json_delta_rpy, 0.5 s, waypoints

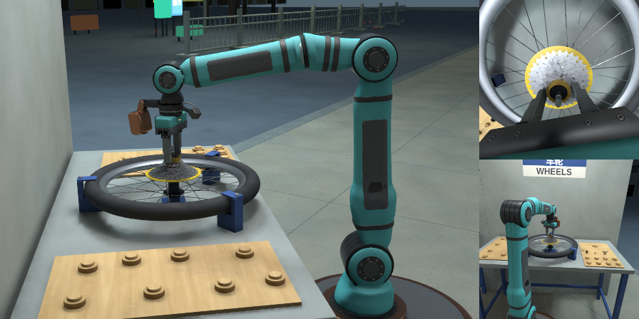R 602 -183 152, -1 0 -100, 59 81 -1, 52. Camera 884 1357 601, -29 -92 -28, -95 30 0

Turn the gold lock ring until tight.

{"arm": {"position": {"x": -0.4, "y": -0.7, "z": 0.0}, "rotation": {"roll": 0.3, "pitch": -0.3, "yaw": 72.6}}}
